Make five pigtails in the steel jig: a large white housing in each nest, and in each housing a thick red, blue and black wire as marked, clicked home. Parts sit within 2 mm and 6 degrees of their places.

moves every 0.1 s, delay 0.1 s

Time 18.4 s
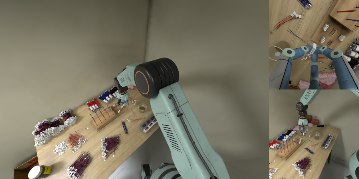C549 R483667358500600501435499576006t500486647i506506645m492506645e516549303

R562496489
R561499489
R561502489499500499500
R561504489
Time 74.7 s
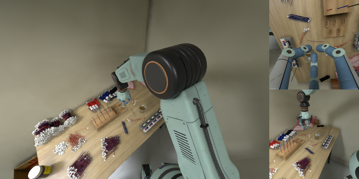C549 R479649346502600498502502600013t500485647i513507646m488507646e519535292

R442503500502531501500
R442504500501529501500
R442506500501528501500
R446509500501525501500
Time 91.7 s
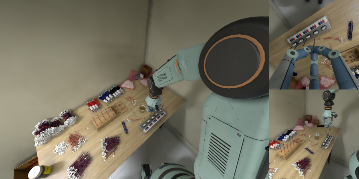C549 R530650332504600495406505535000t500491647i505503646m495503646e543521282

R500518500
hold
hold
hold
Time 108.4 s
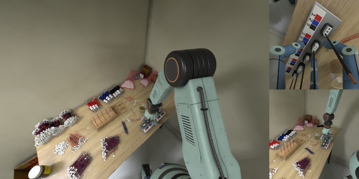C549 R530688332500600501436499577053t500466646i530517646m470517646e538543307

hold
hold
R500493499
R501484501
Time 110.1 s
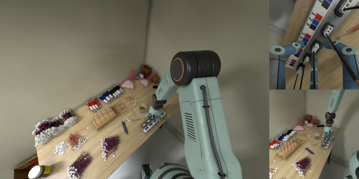C549 R539689339500600501436499577053t500466646i530517646m470517646e544545309

R503484502
R517485515
R531494526
R524504519
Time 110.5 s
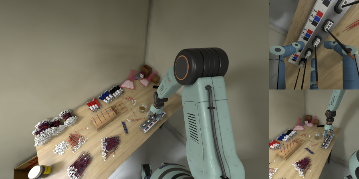C549 R543684342500600501436499577053t500466646i530517646m470517646e547542307

R508510507
R499514500
R499514500
R500511500
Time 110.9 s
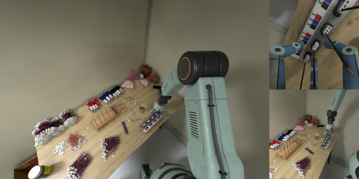C549 R549687347500600500436500577053t500466646i530517646m470517646e550546310

hold
hold
R500493499
R503484502
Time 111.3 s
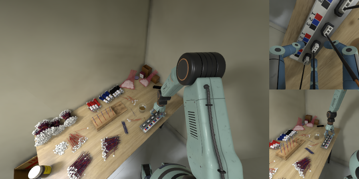C549 R549689347500600501436499577053t500466646i530517646m470517646e550548311

R517486515
R530494526
R524503519
R509510507
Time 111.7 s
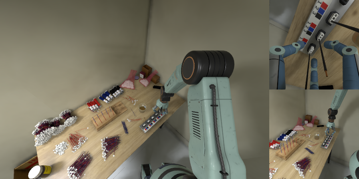C549 R556684353500600500436500577053t500466646i530517646m470517646e554546310

R500514501
R499514500
R500511499
R500508499
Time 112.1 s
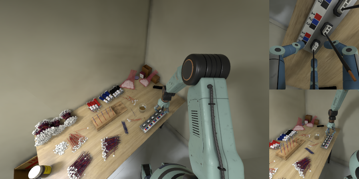C549 R558688355500600501436499577053t500466646i530517646m470517646e556550313

hold
hold
R500487499t500511500i490494500m510494500
R500468500
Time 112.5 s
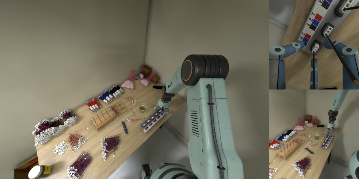C549 R558689354500600500436500577052t500466646i530517646m471517646e555550313

R500451500t500512500i490494500m510494500
R497442499500501500500t500512500i490494500m510494500
R486445497500505500500t500502499i497498499m503498499
R471454494499509500500t500509496i487493494m513492494
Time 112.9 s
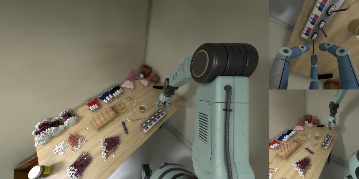C549 R557667354500600501437499578022t500482647i517510647m483510647e555537303

R455470491499513500500t500501499i498499499m502499499
R443483489499517500500t500510497i489494495m511494495
R439492488499519500500t500515493i483490490m517491489
R438495488500520500500t500499502i502501503m498501503
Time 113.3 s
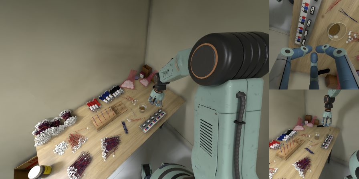C549 R536655350500600501455500589004t500489643i509505642m492505642e546528293

R438497487500521501500t500499501i499500501m501500501
R438498487500521501500t500493504i507505505m493505505
R438499487500522501500t500496503i504503503m495503503
R438499487500523501500t500497502
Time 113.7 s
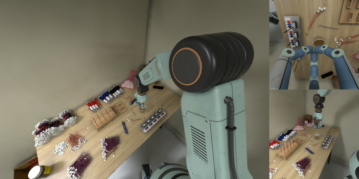C549 R509654344501600501486499599008t500487645i510506645m491506645e534528290

R437500487500523501500
R437501487500523501500
R438501488500523501500
R438501488500523501500
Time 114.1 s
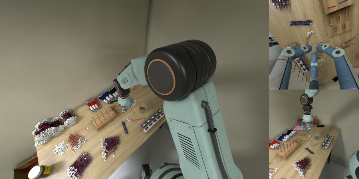C549 R481653339501600501521499598013t500485647i512507647m487507647e522531289

R438502487500522501500
R438502487500522501500
R438503487500521501500
R439504488500519501500
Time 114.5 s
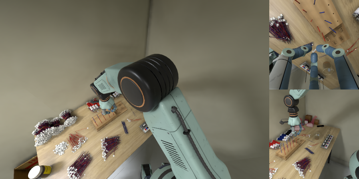C549 R454654333500600501553499585013t500486647i512507647m487507647e507538288

R441505488500518501500
R446506489500516500500
R458508491500512500500
R470510494500508501500
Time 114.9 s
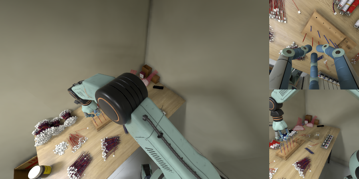C549 R429656328501600500572499569013t500486647i512507647m487507647e493550286

R485507497501504501500
R496502499501501501500
hold
hold
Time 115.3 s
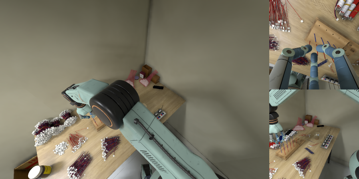C549 R423658327500600501576499565013t500486647i512507647m487507647e488556285

R498507504500500499500
R496514507500500498500
R497521505
R499524502
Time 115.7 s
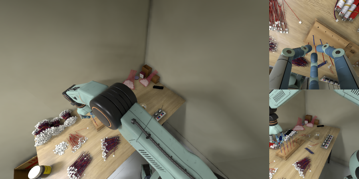C549 R422662329502600501576498565013t500486647i512507647m487507647e486560286

R500519500
R500511500
R501506500
hold
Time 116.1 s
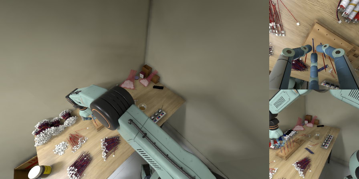C549 R422670329502600501576498565013t500486647i512507647m487507647e484565287

R500500500
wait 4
R500500499
hold
hold
hold
Rt500506500i493496499m507496499
hold
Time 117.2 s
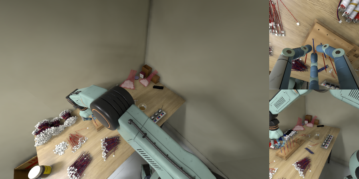C549 R422670329502600501576498565013t500486647i512507647m487507647e484565287

Rt500505500
Rm503498499
Rt500502500i498498499m503498499
Rt500503500i497497498m505497498
Rt500504499i495496497m506496497
Rt500505498i494496496m507496496
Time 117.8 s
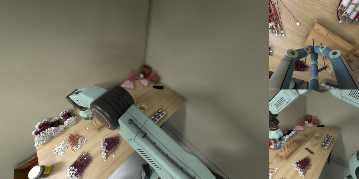C549 R422670329502600501576498565000t500491648i507504646m494504646e484565287

Rt500506496i493496495m507496495
Rt500506495i492496494
hold
hold
R500487501
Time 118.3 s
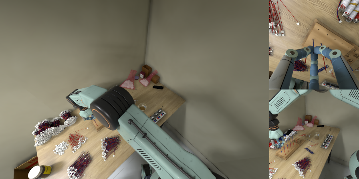C549 R422670329502600501576498565000t500491646i505503645m495503645e484565287

R500473501
R501458502
R501447503
R502441503
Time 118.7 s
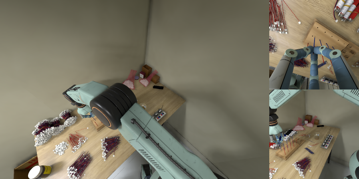C549 R422659329502600501576498565000t500491646i505503644m495503645e487559286

R503438503
R506439504
R512442505
R526453507499496499500
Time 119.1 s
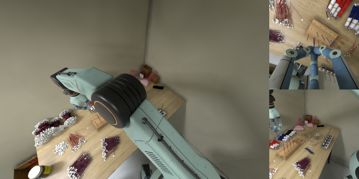C549 R424632331501600501576498565000t500491646i505503644m495503645e492548283

R541469508499490499500
R553484509499485499500
R559495510499480499500
R561499510498477499500
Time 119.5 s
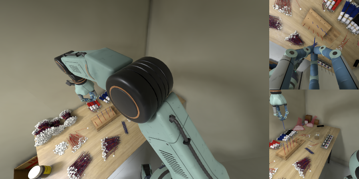C549 R440617334502600501567498575000t500491646i505503644m495503645e505535281

R562500510498475499500
R562500510499474499500
R561500509499474499500
R561500509498473499500
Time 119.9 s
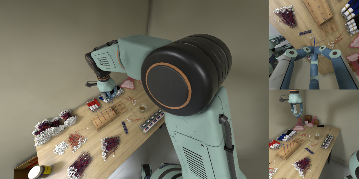C549 R468617338502600500535499594000t500491646i505503644m495503645e521524279

R560500510498472499500
R562502510498471499500
R562503510499471499500
R561505510499471499500
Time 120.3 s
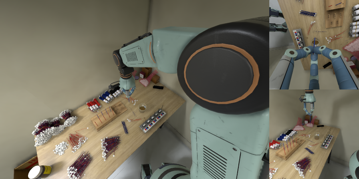C549 R495618342503600499493501600000t500491646i505503644m495503645e534519276

R560508510498471499500
R559512510498471499500
R559516510498472499500
R557523509499473500500
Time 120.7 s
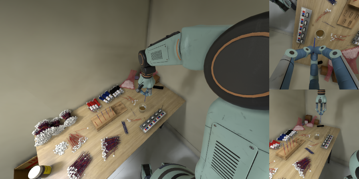C549 R522621346504600498451503587000t500491646i505503644m495503645e543517275

R554530509499473500500
R546538508499475499500
R539546507498476499500
R527550505499479499500
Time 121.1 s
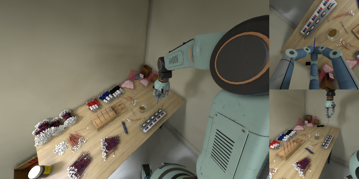C549 R545634350504600498421505561000t500491646i505503644m495503645e549520282

R517552503499482499500
R508544501500487500500
R503533501500493500500
R500518500
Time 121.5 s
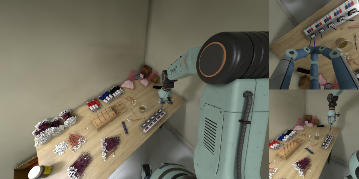C549 R554655351505600497407506537000t500491646i505503644m495503645e551529294

R499505500501499499500
R500500500
R500500500500500500500
hold
